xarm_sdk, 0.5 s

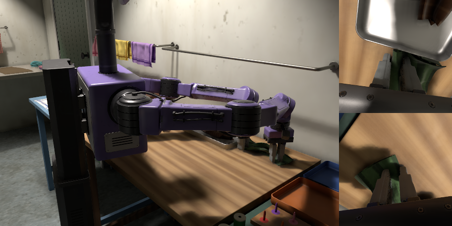R 617 -222 16, 1 -1 -100, -95 31 -1, 19. L 571 -78 16, 1 0 -100, 93 37 1, 21. Base. Camera -137 -993 536, 36 88 -32, 92 -38 -1
right.set_servo_cartesian([617.3, -221.8, 15.9, -179.4, -0.2, -108.1])
right.set_gripper_position(168)
left.set_servo_cartesian([571.1, -78.0, 15.6, 179.5, 0.0, 111.9])
left.set_gripper_position(194)
base.move(0.0, 0.0, 0.0)

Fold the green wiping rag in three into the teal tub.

right.set_servo_cartesian([622.5, -223.7, 13.6, -180.1, -0.2, -108.1])
right.set_gripper_position(88)
left.set_servo_cartesian([576.5, -76.1, 13.3, 179.8, 0.1, 111.9])
left.set_gripper_position(112)
base.move(0.1, 0.0, 0.0)
